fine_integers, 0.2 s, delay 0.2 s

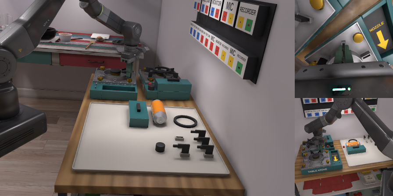R 677 -182 86, 0 0 -100, -100 -1 0, 5. Base. Camera -517 -817 532, 85 37 -39, 43 -90 10
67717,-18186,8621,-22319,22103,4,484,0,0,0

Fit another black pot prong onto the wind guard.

67674,-18197,8535,-22344,22117,41,1584,-2,1,0
